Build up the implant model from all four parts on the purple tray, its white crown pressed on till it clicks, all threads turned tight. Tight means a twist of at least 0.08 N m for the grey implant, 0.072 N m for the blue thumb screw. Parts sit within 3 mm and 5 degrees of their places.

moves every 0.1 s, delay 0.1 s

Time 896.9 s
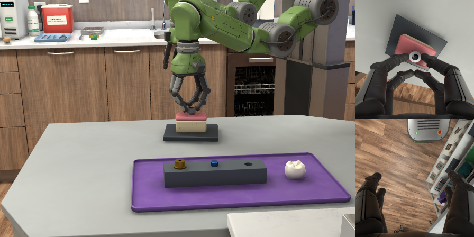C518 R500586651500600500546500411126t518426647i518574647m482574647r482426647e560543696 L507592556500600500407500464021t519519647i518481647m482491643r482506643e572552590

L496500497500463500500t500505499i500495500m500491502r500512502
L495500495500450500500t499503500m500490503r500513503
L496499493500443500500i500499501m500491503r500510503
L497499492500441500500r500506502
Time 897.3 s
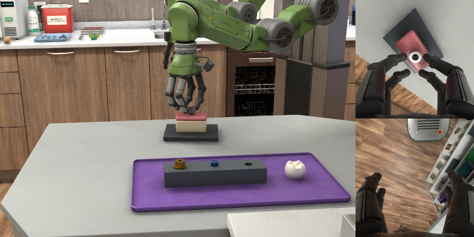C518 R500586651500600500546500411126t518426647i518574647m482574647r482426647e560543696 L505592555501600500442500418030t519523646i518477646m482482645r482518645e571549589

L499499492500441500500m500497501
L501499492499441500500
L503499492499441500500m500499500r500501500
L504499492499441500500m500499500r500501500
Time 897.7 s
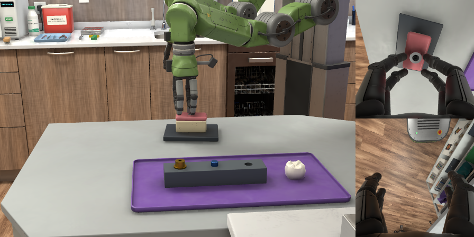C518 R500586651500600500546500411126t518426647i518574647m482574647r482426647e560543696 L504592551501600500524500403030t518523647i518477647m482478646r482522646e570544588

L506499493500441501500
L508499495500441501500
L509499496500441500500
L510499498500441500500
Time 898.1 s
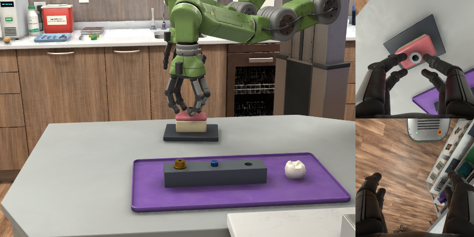C518 R500586651500600500546500411126t518426647i518574647m482574647r482426647e560543696 L506592548500600500589500454030t518523647i518477647m482477646r482523647e572540588

L510499500500441500500
L509499502500441500500e507495503
L509500504500441500500e506501504
L508500505500441500500e506505504
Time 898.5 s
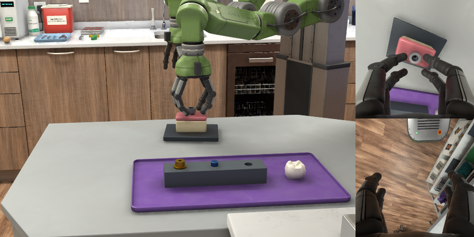C518 R500586651500600500546500411126t518426647i518574647m482574647r482426647e560543696 L510592548500600500593500537030t518523647i518477647m482477646r482523647e575536589

L507499507500440500500e505506504
L506499508500441500500e505504504
L504499509500441500500e504502504
L502499509500442500500e502503504
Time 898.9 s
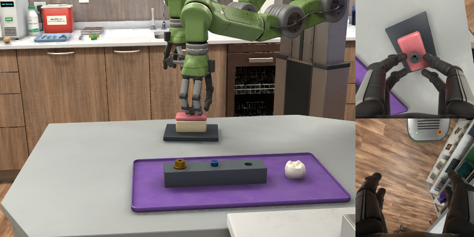C518 R500586651500600500546500411126t518426647i518574647m482574647r482426647e560544696 L512592551500600500533500594030t518523647i518477647m482477646r482523647e578538591

L501500509501450500500e501502503
L500500507501462500500e500500502
L500499503500478500500e499500501
hold
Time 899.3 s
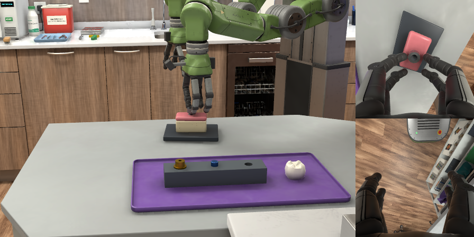C518 R500586651500600500546500411126t518426647i518574647m482574647r482426647e559544695 L513592554500600500469500595030t518523647i518477647m482477646r482523647e579539592

hold
L501499501500500500500
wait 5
L501500500
hold
hold
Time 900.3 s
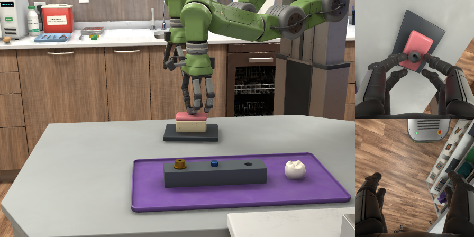C518 R500586651500600500546500411126t518426647i518574647m482574647r482426647e559544695 L513592554500600500466500594030t518523647i518477647m482477646r482523647e579539592

L501499500t500498500i500503500m500501500r500499500
Lt500493500i500506500m500507500r500495500
L501499500500499500500t500495500i500506500m500510500
Lt500495500i500506500m500505500r500495500
Lt500499500i500502499m500504500r500495500
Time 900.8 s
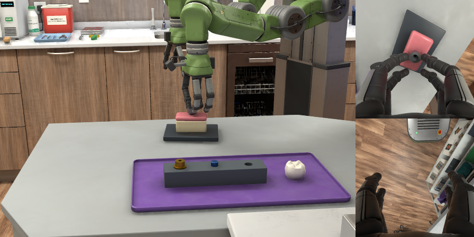C518 R500586651500600500546500411126t518426647i518574647m482574647r482426647e559544695 L513592553500600500465500594021t518518647i518482647m482483647r482519647e579539592

L501499500500502500500i500501499r500495500
L501499499500512500500t500495498i500508497m500505498r500495498
L501500497500525500500t500489496i500517494m500513495r500488495
L501500494500541500500t500483493i500525489m500520490r500482491
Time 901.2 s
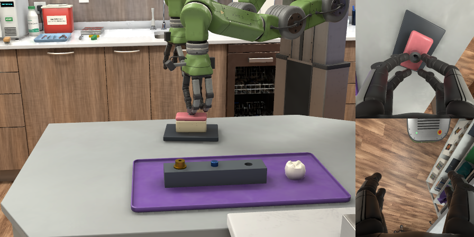C518 R500586651500600500546500411126t518426647i518574647m482574647r482426647e559544695 L513592553500600500471500596019t518518647i518483647m482487646r482514646e579539592

L501500493500552501500t500483493i500525489m500517492r500484492
L499500493500558501500t500482493i500525489
L497499493500559500500t500483493
L495499494500559500500
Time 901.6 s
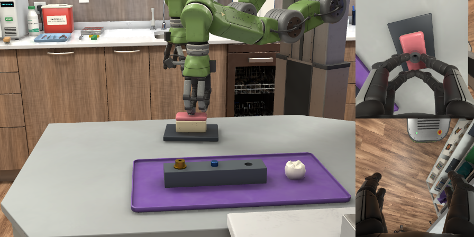C518 R500586651500600500546500411126t518426647i518574647m482574647r482426647e559544695 L513592550500600500539500592016t518516646i518484647m482495643r482507643e577542590

L494500495500559500500
L493499497500559500500
L492499498500559500500t500484493i500524489r500489495
L492500500500559501500
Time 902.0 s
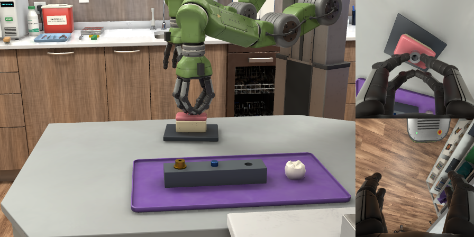C518 R500586651500600500546500411126t518426647i518574647m482574647r482426647e560544696 L510592548500600500595499531016t518516647i518484647m482496643r482507643e574545588

L492499502500559501500
L493499504500559500500i500524490m500511495
L493499506500559500500
L495499507500559501500
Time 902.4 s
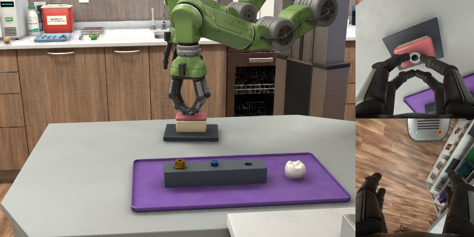C518 R500586651500600500546500411126t518426647i518574647m482574647r482426647e560544696 L506592548500600500586500449016t518516646i518484647m482496643r482507643e570547587

L496499508500559501500
L498499509500559500500t500485494i500523490r500490495
L499500510500559500500m500510495
L501500510500559500500
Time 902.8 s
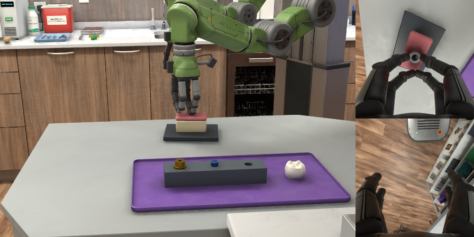C518 R500586651500600500546500411126t518426647i518574647m482574647r482426647e560544696 L504592551500600500518500402016t518516647i518484647m482496643r482507643e569550587

L504499509500559500500r500490496e503504505
L506500508500559500500e505501505
L507500507500558500500
L508499506500558501500t500486494i500522491m500509496r500491496
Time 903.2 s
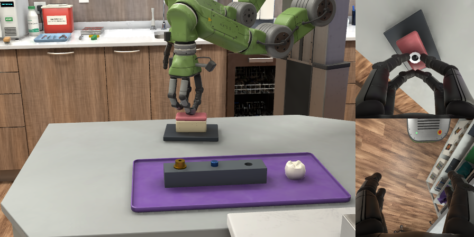C518 R500586651500600500546500411126t518426647i518574647m482574647r482426647e560544696 L505592555500600500438500422016t518516647i518484647m482496643r482507643e570552589

L509500504500557500500
L508500502500547500500
L506499501500534500500i500521491
L503499501500518500500
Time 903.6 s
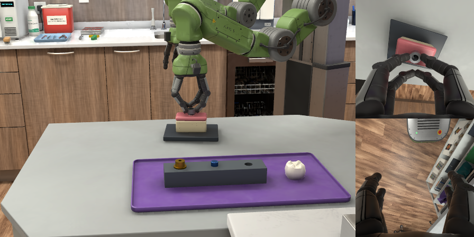C518 R500586651500600500546500411126t518426647i518574647m482574647r482426647e560544696 L508593556500600500401500489017t518516647i518484647m482495643r482507643e572555590

L501500501500507500500m500509496
L501499500
hold
Lt500489496i500516494m500507497r500494497
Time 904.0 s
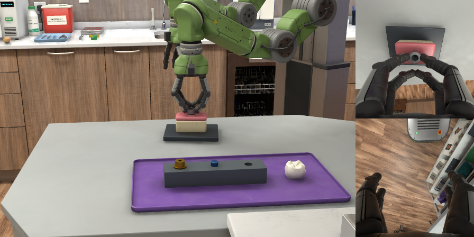C518 R500586651500600500546500411126t518426647i518574647m482574647r482426647e560544696 L509593556500600500400500506017t518516647i518484647m482495643r482507643e573556590

Lt500496499i500506498m500502499r500498499
L501499501500499500500t500501500i500499500m500499500r500501500
Lt500501500i500499500r500501500
Re500501500 L500500500500498500500t500502500i500498500m500498500r500502500e500495500
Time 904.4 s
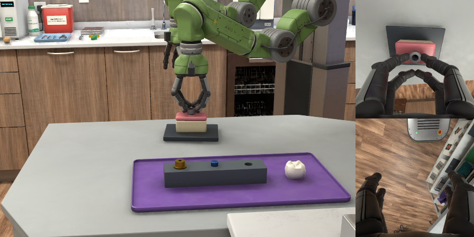C518 R500586651500600500546500411126t518426647i518574647m482574647r482426647e560544696 L509592556500600500400500505020t518518647i518482647m482494644r482508644e573556590

L499500500500488500500i500498500m500498500r500502500
L497500500500475500500t500505500i500495500m500492501r500507501
L495499499500460500500i500495499m500487502r500510502
L493499498500448500500t500502499i500497499m500488502r500510502
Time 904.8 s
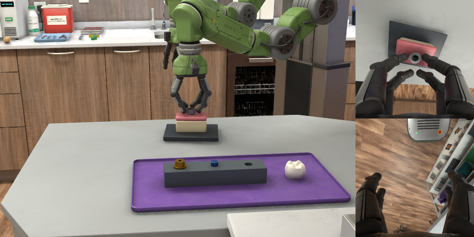C518 R500586651500600500546500411126t518426647i518574647m482574647r482426647e560544696 L508593556500600500402500480027t518522647i518479647m482489644r482513644e573554590

L493499496500441500500m500491502r500507502
L495499494499440500500r500504501
L497499492499440500500r500503501
L498499492500440500500
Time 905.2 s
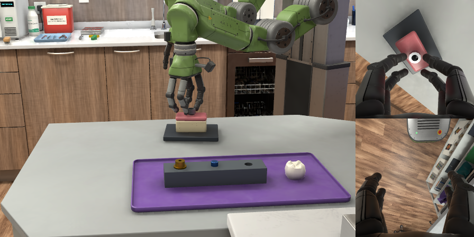C518 R500586651500600500546500411126t518426647i518574647m482574647r482426647e560544696 L505593554501600500450500414030t518522646i518477646m482478646r482521646e571549589

L500499492500440501500m500499500
L501499492499440501500
L504500492500440500500
L505499493500440500500
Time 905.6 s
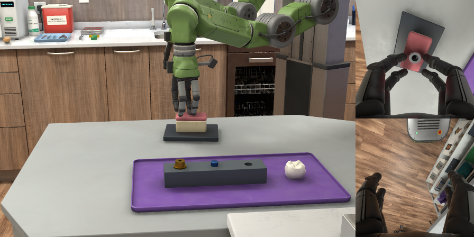C518 R500586651500600500546500411126t518426647i518574647m482574647r482426647e560544696 L504593550500600500533500406030t518522646i518477646m482477647r482523647e570545588

L507499494500440500500
L508499495500440500500
L510499497500440500500
L510500499500441500500
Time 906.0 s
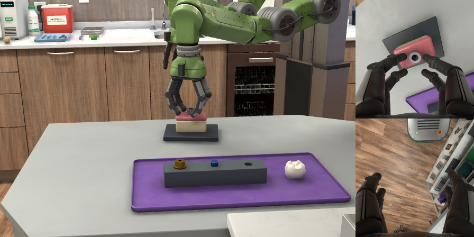C518 R500586651500600500546500411126t518426647i518574647m482574647r482426647e560544696 L507593548500600500594500465030t518522646i518477646m482477647r482523647e572540587

L510499501500440500500
L509499503500440500500e507498504
L509499505500440500500
L508500506500440500500e506500505
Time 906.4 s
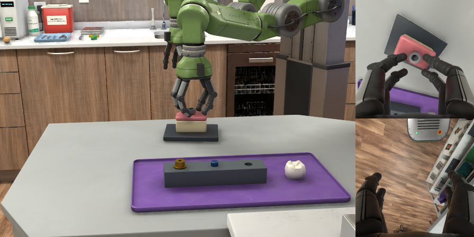C518 R500586651500600500546500411126t518426647i518574647m482574647r482426647e560544696 L511593548500600500588500548030t518522646i518477646m482477647r482523647e575537589

L506499508500440499500e505500505
L505500509500442499500e504504504
L503499507500452500500e503503504
L502499506500465500500e502502502
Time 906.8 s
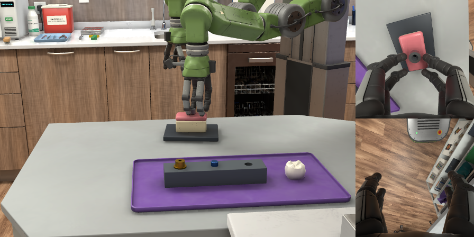C518 R500586651500600500546500411126t518426647i518574647m482574647r482426647e559544695 L513593551500600500522500598030t518522646i518477646m482477647r482523647e578538591

L500499504500481500500e500500501
Le500500500
hold
L501499500500500500500
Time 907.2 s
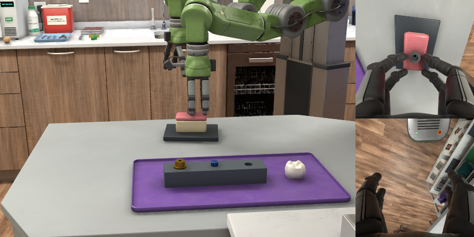C518 R500586651500600500546500411126t518426647i518574647m482574647r482426647e559544695 L513593552500600500498500600030t518522646i518477646m482477647r482523647e579538591

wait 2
Lt500498500i500502500m500503500r500497500
Lt500493500i500508500m500505500r500495500
Lt500491501i500510500r500495500
L501499501500499500500t500496501i500505500m500505500r500495500
Lt500502500i500500499m500505500r500495500
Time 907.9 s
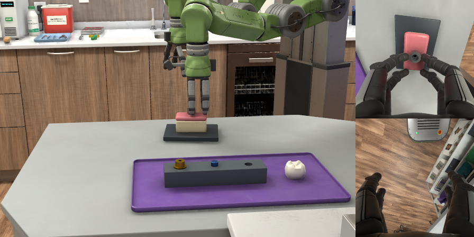C518 R500586651500600500546500411126t518426647i518574647m482574647r482426647e559544695 L513592552500600500498500600019t518518647i518482647m482481647r482519647e578538591

L501500500500501500500t500499499i500502499m500502500r500498500
L501500498500512500500t500490497i500512496m500507497r500492497
L500500496500526501500t500484494i500520492m500515493r500484492
L499500494500542501500t500481492i500525489m500520490r500480490
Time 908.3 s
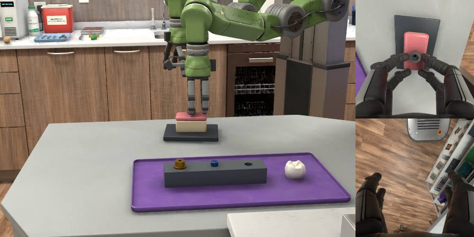C518 R500586651500600500546500411126t518426647i518574647m482574647r482426647e559544695 L513593552500600500504500600018t518517647i518483647m482486646r482514646e578538591

L498500493500552500500m500514493r500486493
L496499493500558500500m500511495r500489495
L494499494500559500500
L493500496500560500500r500490495
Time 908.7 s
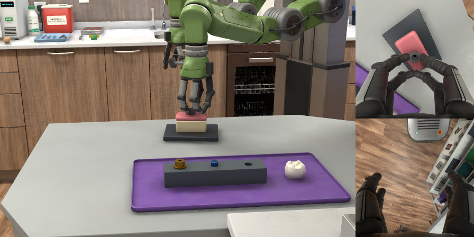C518 R500586651500600500546500411126t518426647i518574647m482574647r482426647e559544695 L512593549500600500567500574016t518516647i518483646m482494642r482505642e576541589

L492499497500560501500
L492499499500559501500
L492499501500559501500
L492499503499559500500
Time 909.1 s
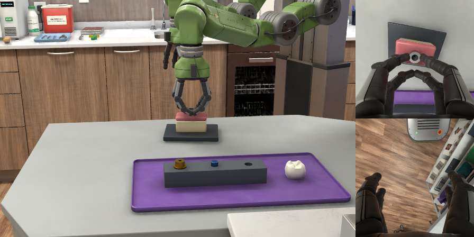C518 R500586651500600500546500411126t518426647i518574647m482574647r482426647e559544695 L508593547500600501600500497016t518516647i518484646m482494642r482505642e573544587

L493499505499559500500
L494500507500559500500
L495500508500559500500
L497499509500559500500
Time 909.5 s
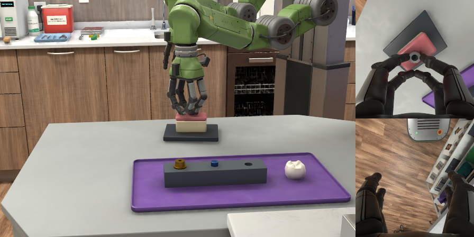C518 R500586651500600500546500411126t518426647i518574647m482574647r482426647e559544695 L505593549500600500563500423016t518516647i518484646m482494642r482505642e570546587

L499499510500559500500
L501500510501559500500
L503500510501560500500
L505499509500559500500
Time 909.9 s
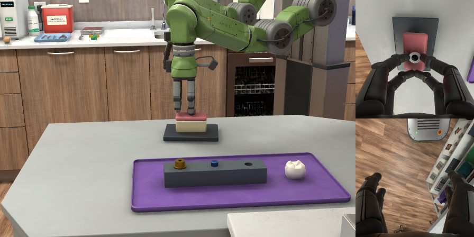C518 R500586651500600500546500411126t518426647i518574647m482574647r482426647e559544696 L504593553500600500483500401016t518516647i518484646m482494642r482505642e570550588

L507499508500559500500
L508500506500559500500e505505504
L509500505500559500500e506501504
L510499503500559500500e506501503
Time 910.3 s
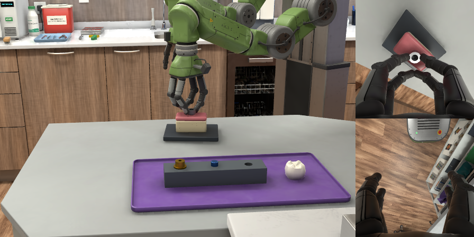C518 R500586651500600500546500411126t518426647i518574647m482574647r482426647e560544696 L506593556500600500414500449016t518516647i518484646m482494642r482505642e572553590

L510500501500557500500e506504502
L508500500500548500500e505505500
L506499499500535500500e503504499
L504499499500518500500e500503499
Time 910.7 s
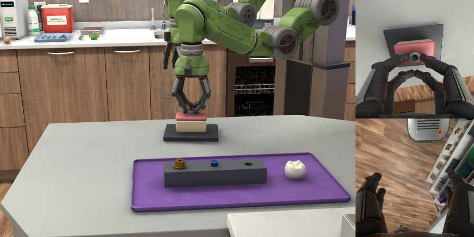C518 R500586651500600500546500411126t518426647i518574647m482574647r482426647e559544695 L509593556500600500403500525016t518516647i518484646m482494642r482505642e574554591

L502499500500506500500
hold
L501499500500500500500
hold
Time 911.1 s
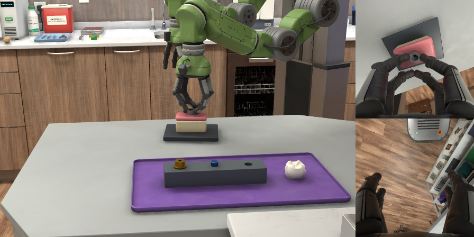C518 R500586651500600500546500411126t518426647i518574647m482574647r482426647e559545695 L510593556500600500409500541016t518516647i518484646m482494642r482505642e575555591

Lt500487495i500518493m500507497r500493497
Lt500496498i500506498m500503499r500497499
Lt500501500i500499500m500499500r500501500
L501499500500499500500t500501500i500499500m500499500r500501500
L501499501500497500500t500501500i500498500m500498500r500502500
L499500501500488500500t500502500i500498500m500498500r500502500
L497500501500475500500t500505500i500495500m500493501r500508501
L494499501500459500500t500505499i500496500m500490502r500511502
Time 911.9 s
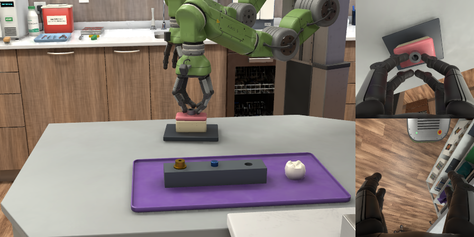C518 R500586651500600500546500411126t518426647i518574647m482574647r482426647e559545695 L510593556500600500406500534022t518519647i518481647m482491643r482508643e574555591

L493499501500447500500t500503500m500489503r500511503
L492499499500441500500r500508503
L492499497500439500500t500499500m500495502r500505502
L493499495500439500500r500503501
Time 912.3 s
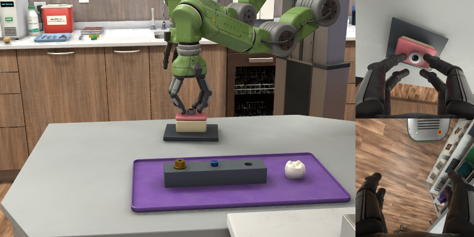C518 R500586651500600500546500411126t518426647i518574647m482574647r482426647e559545695 L507593556500600500406501465031t518524647i518477647m482480646r482520646e573550590

L495499494499439500500
L497499492499439500500m500499500
L499499492500439501500r500501500
L501499491500439501500
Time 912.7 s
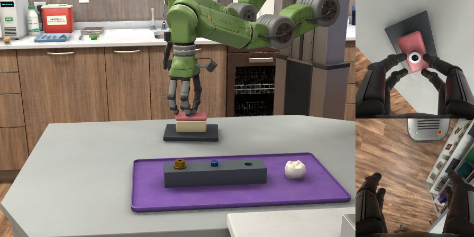C518 R500586651500600500546500411126t518426647i518574647m482574647r482426647e559545695 L504593553501600500468500405030t518523647i518477647m482478647r482522647e571545589

L503500492500440500500
L505499492500440500500
L506499493500439500500
L508500495500439500500
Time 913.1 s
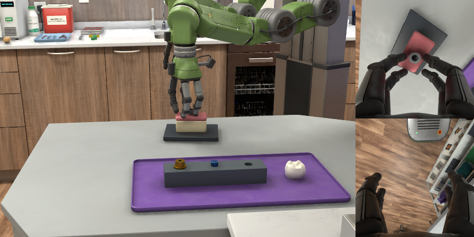C518 R500586651500600500546500411126t518426647i518574647m482574647r482426647e559545695 L505593549500600500552500415030t518523647i518477647m482477647r482523647e571541588

L509500496500439500500
L510499498500439500500
L510499500500439499500
L510499503500439499500
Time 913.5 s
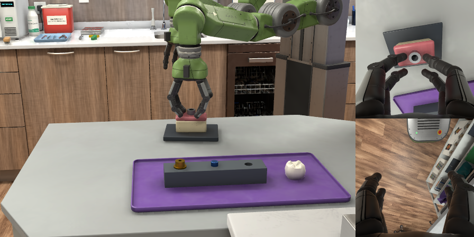C518 R500586651500600500546500411126t518426647i518574647m482574647r482426647e559545695 L508593547500600500599500487030t518523647i518477647m482477647r482523647e574536588

L509499504500439500500
L508499506500440500500
L507500507500440500500
L505500508500439500500
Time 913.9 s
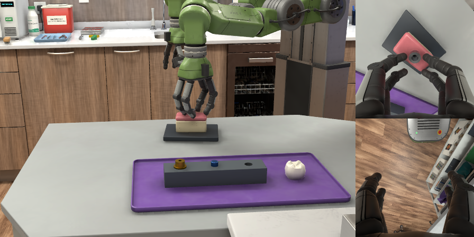C518 R500586651500600500546500411126t518426647i518574647m482574647r482426647e559545695 L511593549500600500573500568030t518523647i518477647m482477647r482523647e577532590

L504499509500441500500
L502499508500451500500
L501500507500464500500
L500500504500481500500
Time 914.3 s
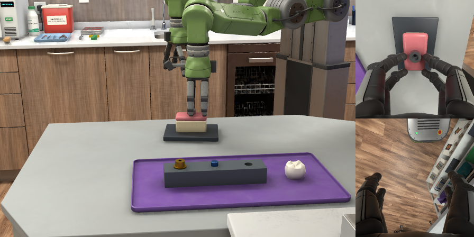C518 R500586651500600500546500411126t518426647i518574647m482574647r482426647e559545695 L513593552500600500501500600030t518523647i518477647m482477647r482523647e579532592

L501499502500493500500
L501499500
hold
Lt500497500i500503500m500503500r500497500
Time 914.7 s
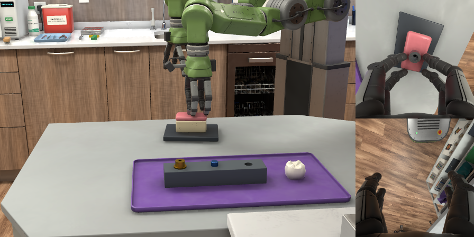C518 R500586651500600500546500411126t518426647i518574647m482574647r482426647e559545695 L513593553500600500483500599030t518523647i518477647m482477647r482523647e579533592

Lt500491500i500509500m500509500r500491500
Lt500498499i500503499m500503499r500497499
Lt500493497i500512496m500511496r500489496
Lt500486494i500520491m500519491r500481491
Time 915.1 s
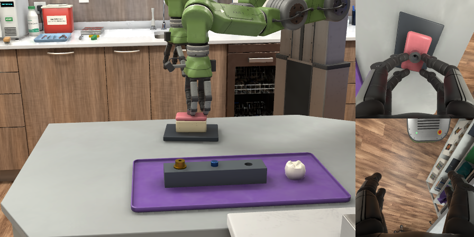C518 R500586651500600500546500411126t518426647i518574647m482574647r482426647e559545695 L513593553500600500483500599021t518518647i518482647m482483647r482518647e579533592

Lt500481492i500526487m500524488r500476488
L501499501500502500500i500525488m500516492r500484492
L501498499500512500500t500481492i500526488m500514494r500486494
L501498497500525500500
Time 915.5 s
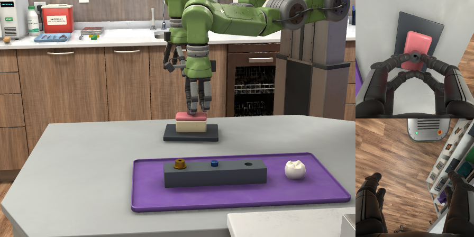C518 R500586651500600500546500411126t518426647i518574647m482574647r482426647e559545695 L513593553500600500484500599017t518516646i518484645m482495641r482506641e579533592

L500499494500540500500
L499499493500551500500
L497499493500557501500
L495499493500558501500
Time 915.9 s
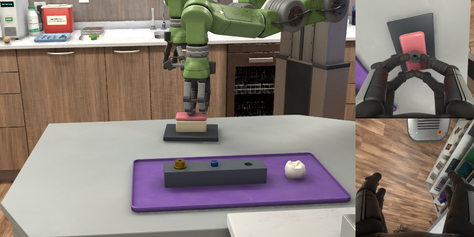C518 R500586651500600500546500411126t518426647i518574647m482574647r482426647e559545695 L513593550501600500536500593017t518516646i518483646m482495642r482506642e578535591

L494499495500558500500
L493499496500559500500
L492499498500559501500
L492499500500558501500
